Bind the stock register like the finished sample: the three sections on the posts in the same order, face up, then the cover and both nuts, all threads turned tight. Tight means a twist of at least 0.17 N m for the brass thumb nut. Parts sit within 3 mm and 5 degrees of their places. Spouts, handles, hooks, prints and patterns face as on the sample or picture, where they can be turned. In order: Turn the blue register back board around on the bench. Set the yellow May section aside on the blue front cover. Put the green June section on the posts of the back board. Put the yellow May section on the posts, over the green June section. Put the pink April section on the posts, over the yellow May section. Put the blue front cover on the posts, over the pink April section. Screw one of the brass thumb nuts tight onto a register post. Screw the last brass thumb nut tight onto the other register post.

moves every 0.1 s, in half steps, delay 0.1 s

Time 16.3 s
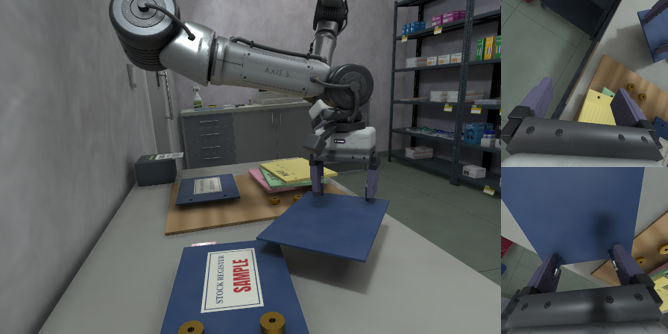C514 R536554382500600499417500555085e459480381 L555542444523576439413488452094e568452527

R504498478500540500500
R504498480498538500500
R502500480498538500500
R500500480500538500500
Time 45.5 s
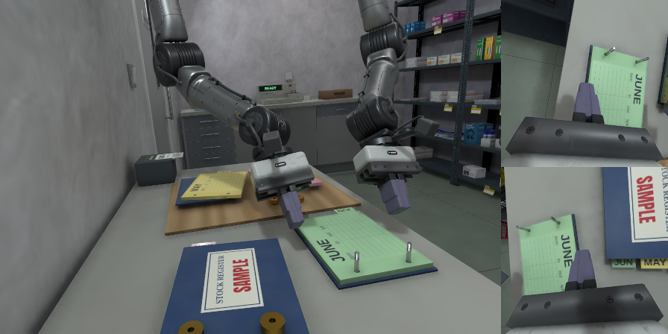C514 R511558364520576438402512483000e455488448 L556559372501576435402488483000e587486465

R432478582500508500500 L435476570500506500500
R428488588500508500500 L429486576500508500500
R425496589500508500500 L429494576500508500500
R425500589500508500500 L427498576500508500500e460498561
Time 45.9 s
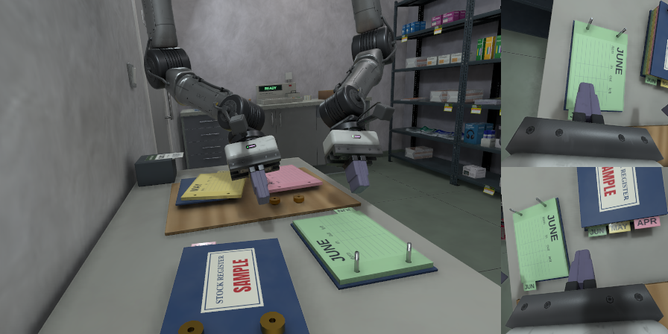C514 R498554381517576437401512488000e444489466 L543554386498576435401488488000e585485477

R425502591500508500500 L427502578500508500500e454496560
R425500591498508500500 L427500578500508500500e456494558
R425502589500510500500e465464593 L429500578500508500500e459490554
R426502587500510500500e472460590 L427500576500508500500e457488552
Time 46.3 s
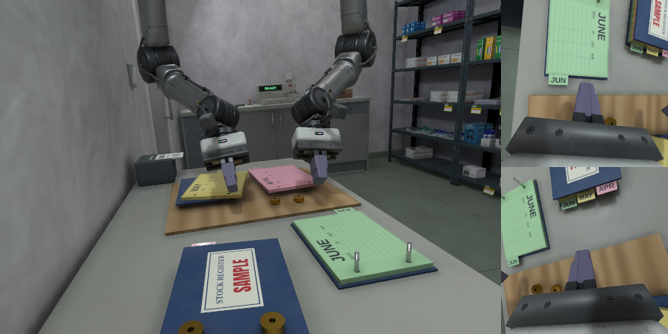C514 R483554400514576436401512493000e433484485 L528554402495576435401488494000e577484489

R425500589500508500500 L427500576500508500500
R425500591500508502500 L427500578500508500500
R427500590500508502500 L429500578500508500500
R429502590500508500500 L429500578500508500500
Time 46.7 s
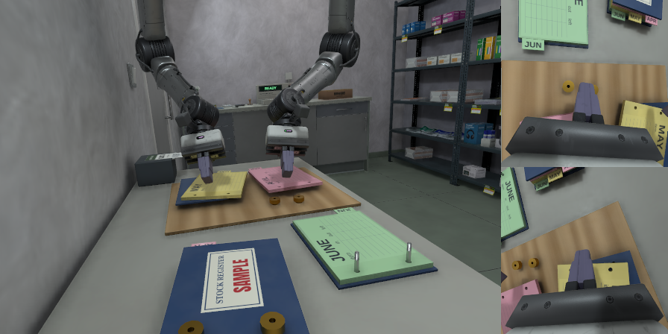C514 R468554419509576436401512500000e427474503 L513554419491576436401488499000e569481500

R430502586500508500500 L431502574500508500500
R432500582500508500500e520446570 L433502570500508500500
R443500569498508500500e528452561 L444502559500508500500
R457502556e528464545 L455500548
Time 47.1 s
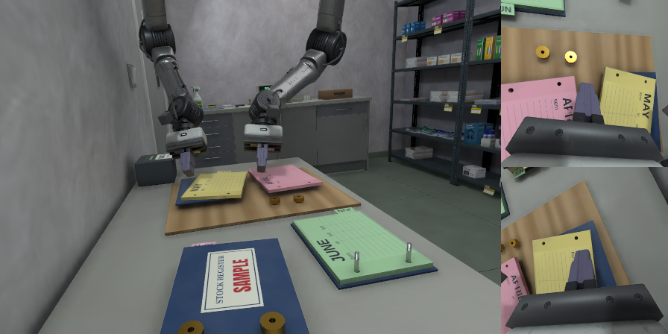C514 R454554437506576435401512505000e426463518 L500554434487576436401488505000e560478508

R471502533500504500500e520478526 L471500529500504500500
R484500517 L487500515
R497500506 L498502504
hold
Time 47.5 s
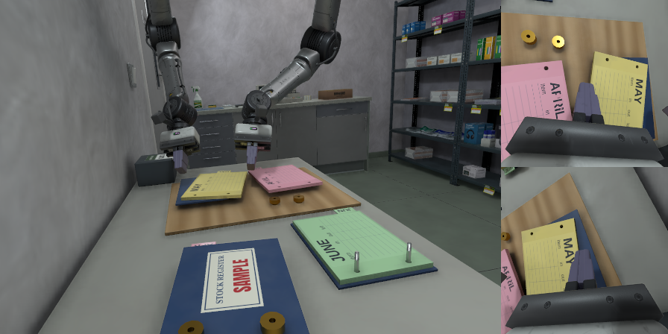C514 R449554443505576435401512507000e431458525 L495554440486576437401488508000e557476511

hold
L500500500
R500502500
R500510500 L500508500
R500520498 L500520500
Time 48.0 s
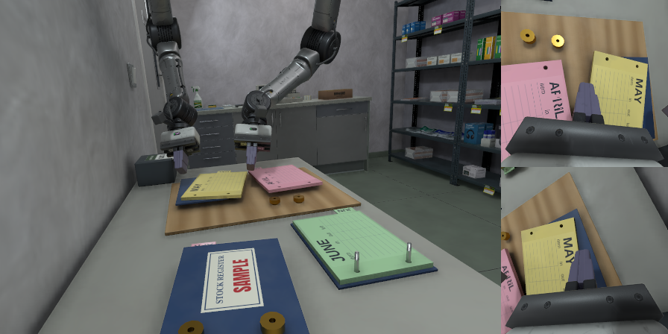C514 R449554443505576435401512507000e431458525 L494554440486576437401488508000e556476511

R504530498 L496532500
R506534499 L494538499
R510530501 L492532501
R512522499 L490524501
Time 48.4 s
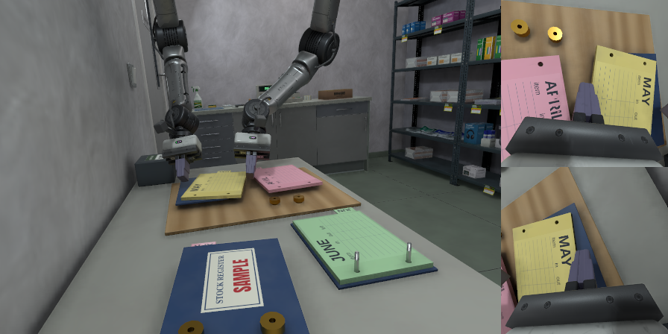C514 R450560443505576435401512507000e437460523 L493561440486576437401488508000e554478508

R514512501 L488514501
R512502499 L486506501
R508492499 L488494501500500502500
R510486499 L490484501
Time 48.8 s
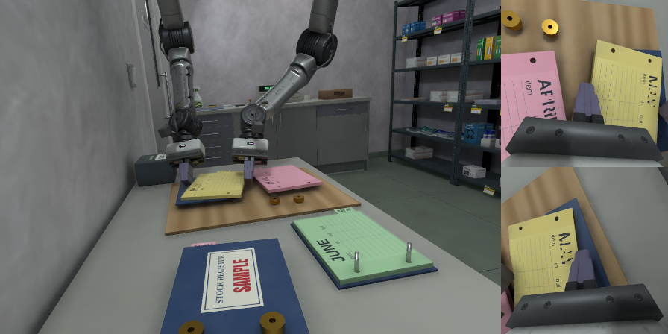C514 R452562443504576435401512508000e442462522 L492563440487576436401489507000e552479506

R508476499 L492472501e496490520
R506470501 L496468502
R502472500 L496472502
R504480500 L498480502
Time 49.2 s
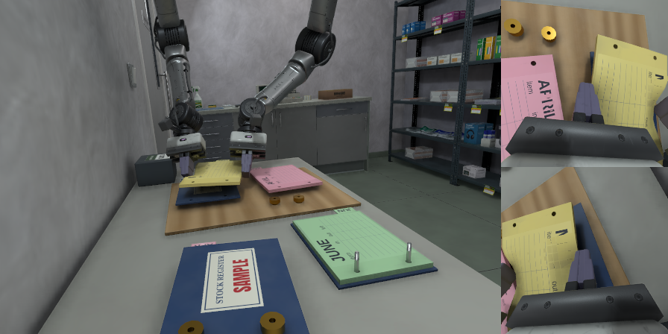C514 R453558443504576435401512508000e438460523 L491558440486576436401488507000e552477509

R504490498
hold
hold
hold
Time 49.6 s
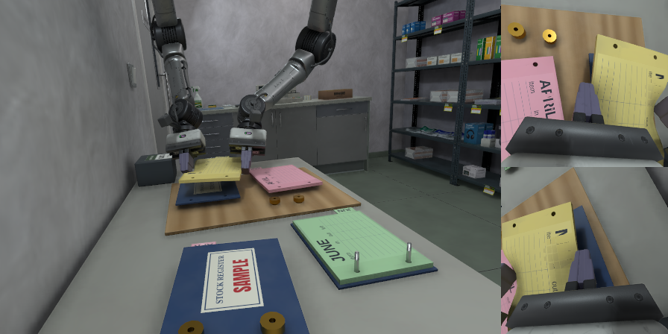C514 R453556443504576435401512507000e435459524 L491557440486576436401488507000e552476510

R504498498 L500498498500500500500
R509498495 L503498494
R518500484500498500500 L511500485500498500500
R529500471 L524500476
R542500456500496500500 L538500463500496502500
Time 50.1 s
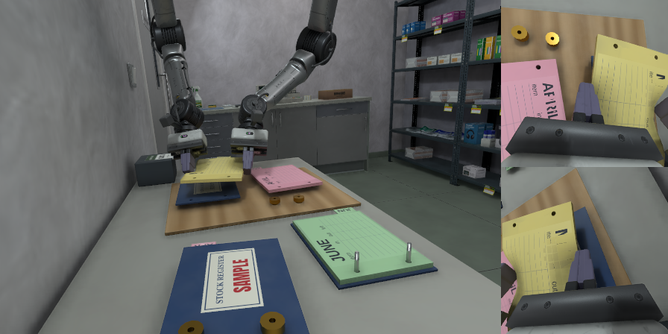C514 R455556441504576435401511507000e435460523 L493557438487576436401488506000e553477510

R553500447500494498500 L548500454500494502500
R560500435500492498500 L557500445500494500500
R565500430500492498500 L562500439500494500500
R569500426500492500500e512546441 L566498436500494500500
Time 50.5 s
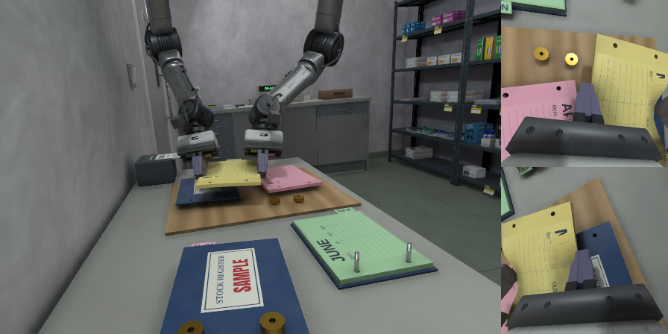C514 R465556429507576436401512503000e432467515 L503557428489576436401488503000e558479506

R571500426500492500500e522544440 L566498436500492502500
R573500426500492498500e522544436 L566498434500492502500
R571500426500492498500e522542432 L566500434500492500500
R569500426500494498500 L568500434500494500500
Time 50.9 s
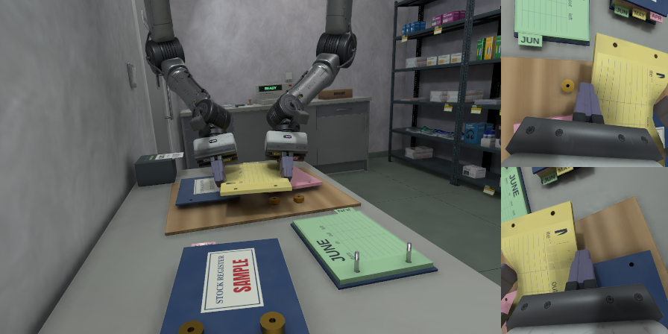C514 R479556414511576436401512497000e435476502 L516557415492576435401488497000e566482500

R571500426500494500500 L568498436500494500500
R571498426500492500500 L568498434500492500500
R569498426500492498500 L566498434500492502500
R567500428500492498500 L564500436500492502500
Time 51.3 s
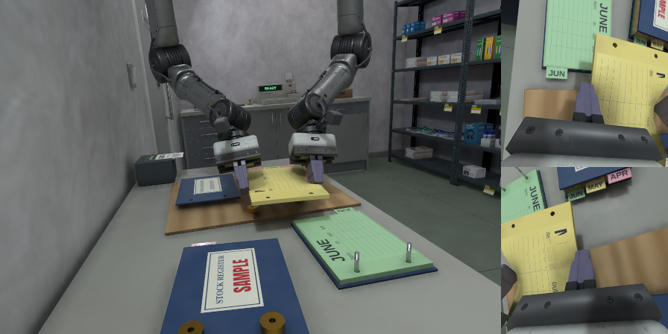C514 R493556398514576437401511492000e441484487 L530557402496576435401488492000e574484491

R569502430500492500500 L566500438500494500500
R564502436500494500500e549512430 L562502441500494500500
R558504441500494498500e546508436 L555504445500494502500
R549508448500494498500e540504441 L546506454500494502500
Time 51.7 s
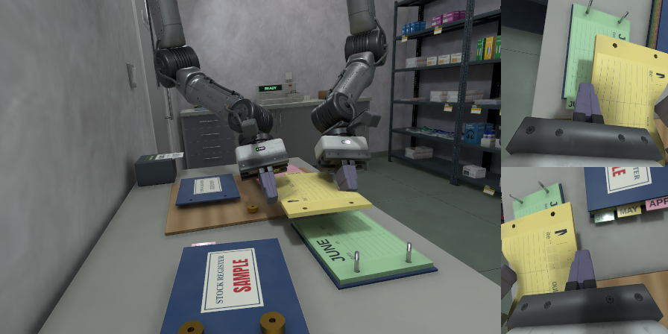C514 R506557384517576437401511487000e449488472 L543558389500576435402488487000e582485482

R542510456500494500500 L538508459
R533508465 L531508469500498500500
R526506474500498498500 L524506474500498500500
R515506485 L513504485
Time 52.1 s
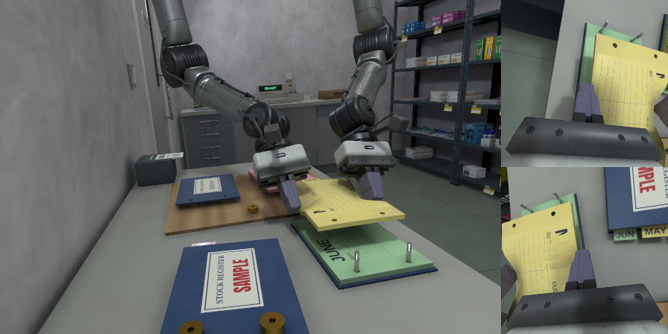C514 R514558375519576438402511484000e456488461 L551559381501576435402488484000e585485474

R509504493 L505502492
L500500498
hold
R498500502500500500500
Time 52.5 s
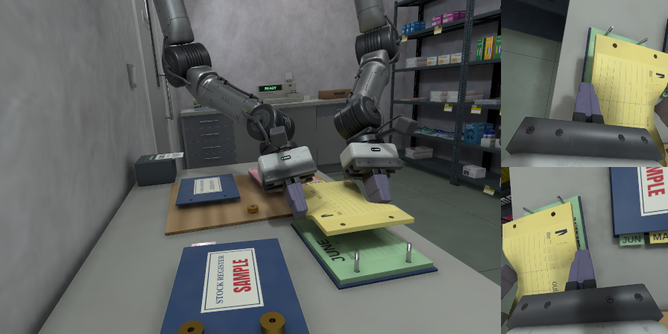C514 R515559373520576438402512484000e458488457 L553560379502576435402488483000e586485472

hold
R500500500
R500500496 L498500496
R503502490 L499500488
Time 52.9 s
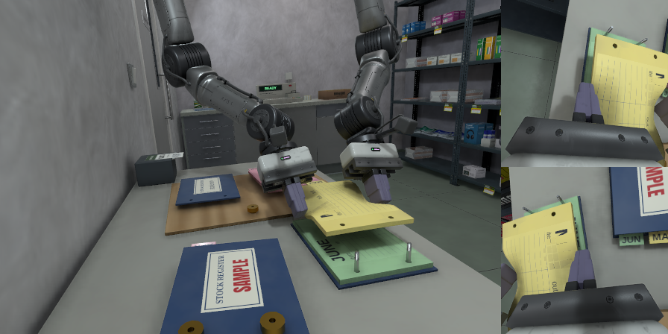C514 R515559373520576438402512483000e458488457 L553560379502576435402488483000e586485472

R504502478 L500500476e492504483
R505504468 L501502466e492504475
R504504462 L502504462
R505504464 L504504462
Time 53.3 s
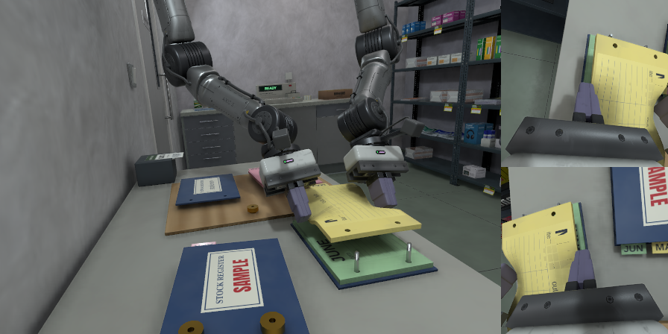C514 R516560369520576438402512483000e460488453 L553560375502576435402488483000e585486469

R507504472 L503502470
R504506482 L500504478
R503506490 L499504488
R500506496 L497504494
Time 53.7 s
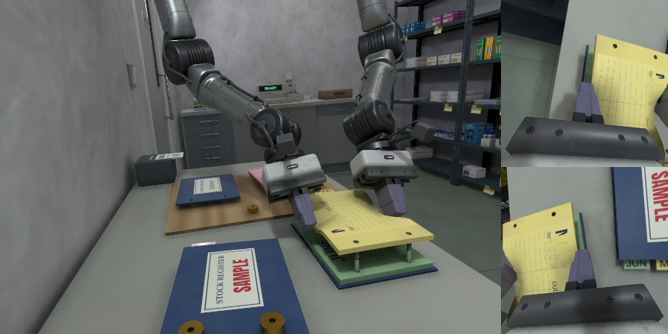C514 R517561362520576438402512483000e461487447 L554562369502576435402488483000e585486463

R500508500 L498506500
R500510500 L498510500
R500514500 L496514500
R502516500 L496514498
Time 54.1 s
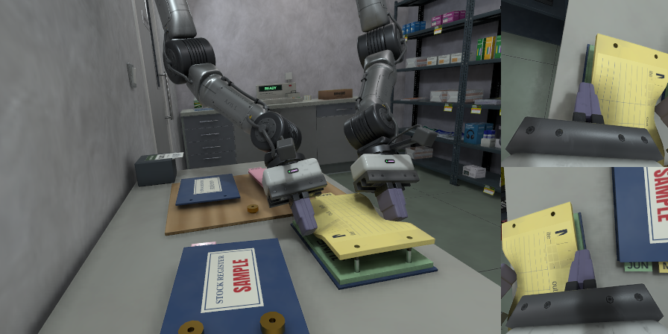C514 R517562362520576438402512483000e462487445 L554563368502576435402488483000e584486462

R500514502 L496512500
R500508502 L496506500
R500504502
L496500500
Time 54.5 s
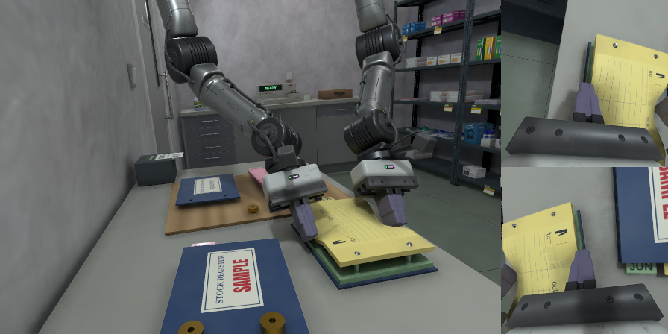C514 R517565362520576438402512483000e464486444 L554566368502576435402488483000e582487461

hold
hold
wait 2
R498500502 L498498500
R496500502 L502498500
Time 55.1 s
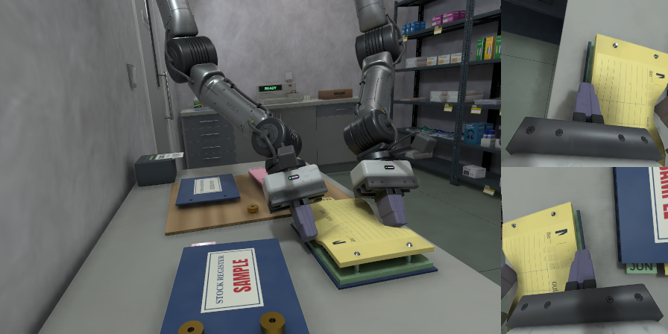C514 R517565362520576438402512483000e464486444 L554566368502576435402488483000e582487461

R492500501 L504498500
R490500501 L506498503
R488498499 L508496503
R486490499 L510488503
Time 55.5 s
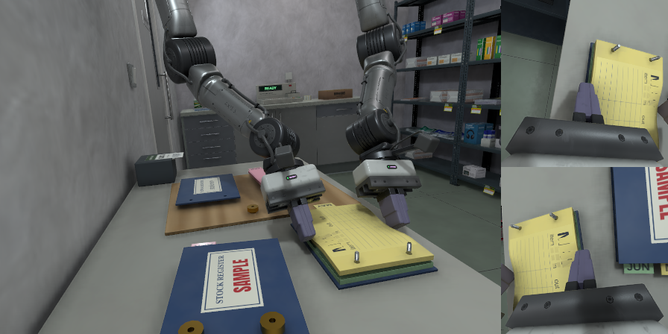C514 R516565362520576438402512483000e463487444 L556566368502576435402488483000e583486461

R484480501 L512478505
R485468511e475506530 L507466513
R488460525 L499458528
R485464551 L491460553500498500500
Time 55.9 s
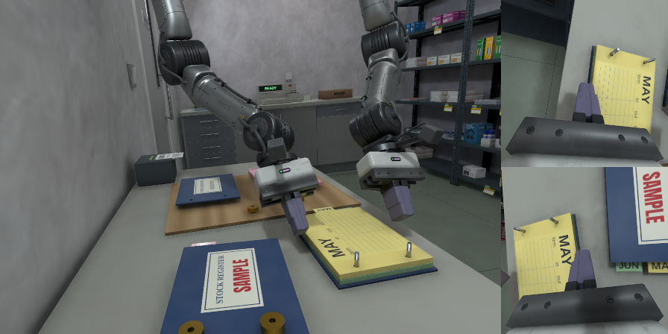C514 R513561362520576438402512483000e458488447 L557561370501576435402488484000e588485464

R479472574500498500500 L483470579e503494581
R473484596 L475482598500498500500
R474492604500496500500 L472490608500498500500
R474498606e465488595 L474496610500496500500
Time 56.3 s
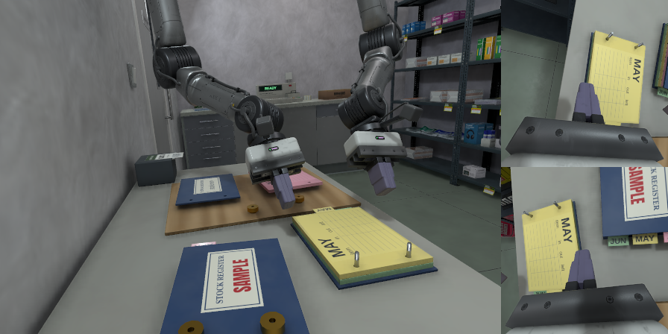C514 R509554376520576438402512483000e451489462 L554555384502576435402487483000e590484478

R472500606500496500500e469482596 L474500612500496500500
R474502608 L472500612500496500500
R472502606500498500500 L472500612
R474500606500498500500 L472500610498496500500
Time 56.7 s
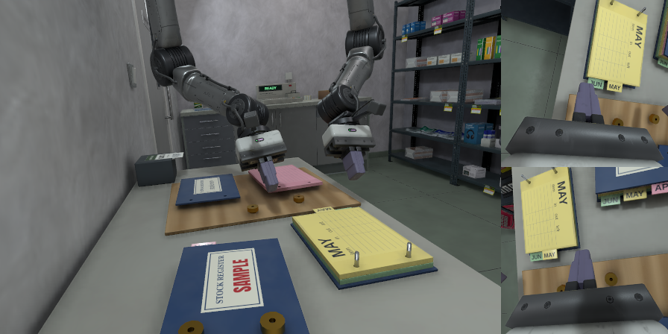C514 R505554398522576439403512480000e444486481 L549554407503576435403487480000e585479498

R474500606500496500500 L472502610e451460590
R474502606 L470502610500498500500e448456586
R474502604500498500500 L474500610500498500500e450452580
R475502600500496500500 L474502606500496500500
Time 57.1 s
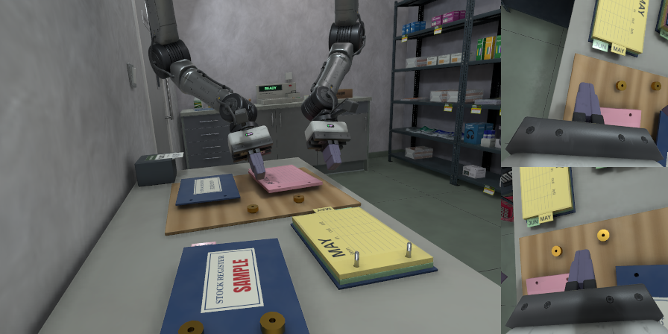C514 R499554420523576440403512478000e439478499 L544554430505576435403487478000e577471516

R475502596e503452575 L475504600
R478506580e514456566 L478506584500498500500
R488508565500498500500 L486506567
R493506537 L490506541500498500500
